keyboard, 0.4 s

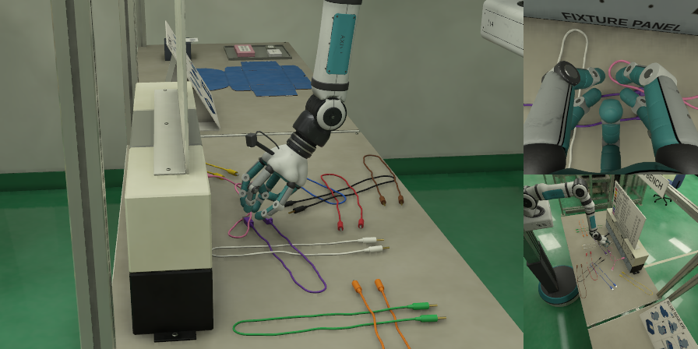R -10 651 1543, -57 81 -14, 50 48 72, 28, tips 0 -25 147, 23 -8 147, 12 16 147, 13 -17 93, -20 -6 147. Base. Camera 716, 0 35 94, 100 0 0

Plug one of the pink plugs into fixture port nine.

> a6 f5 s1 x1
